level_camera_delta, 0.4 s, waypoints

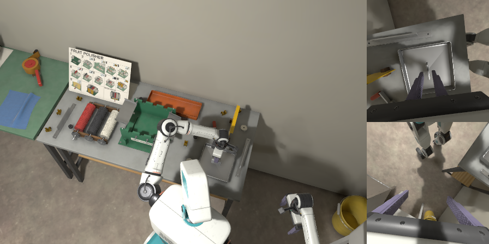R 530 1619 453, 0 100 0, -13 0 99, 128. L 228 1753 834, 0 100 0, -35 0 -94, 28. Base. Camera 1832, 2 85 52, 100 -2 0

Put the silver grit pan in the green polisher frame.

R500500500 L499541499500500500500
